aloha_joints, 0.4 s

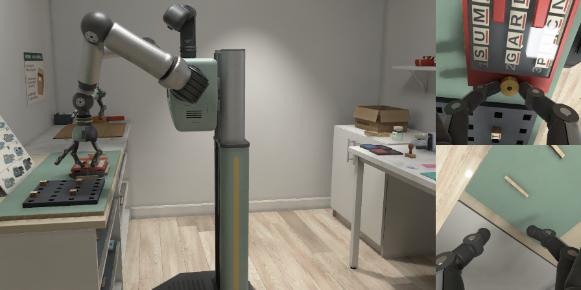R joints 143 59 -137 110 -83 23 88, 468 -394 188, -1 0 -100, 73 69 -1, 48, tips 0 -33 145, 23 103 129, 0 32 146, -23 103 129. L joints 126 12 -132 116 -47 18 -170, 450 73 73, 0 1 -100, -100 -4 0, 21, tips 0 22 145, 23 -104 128, 0 -17 145, -23 -103 128. Torso joints 657. Base. Camera 216 1772 454, -15 -97 -19, -99 15 0
[2.197, 0.215, -2.308, 2.033, -0.813, 0.317, -2.962, 0.16, 0.000, 0.022, 0.145, 0.023, -0.104, 0.128, 0.000, -0.017, 0.145, -0.023, -0.103, 0.128, 2.491, 1.024, -2.389, 1.917, -1.446, 0.405, 1.542, 0.38, 0.000, -0.033, 0.145, 0.023, 0.103, 0.129, 0.000, 0.032, 0.146, -0.023, 0.103, 0.129, 0.657, 0.000, 0.000, 0.000]

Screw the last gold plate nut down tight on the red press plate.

[2.194, 0.218, -2.304, 2.029, -0.821, 0.321, -2.927, 0.15, 0.000, 0.022, 0.145, 0.023, -0.104, 0.128, 0.000, -0.017, 0.145, -0.023, -0.103, 0.128, 2.490, 1.024, -2.389, 1.917, -1.445, 0.405, 1.542, 0.38, 0.000, -0.034, 0.144, 0.023, 0.103, 0.129, 0.000, 0.033, 0.146, -0.023, 0.103, 0.128, 0.657, 0.000, 0.000, 0.000]
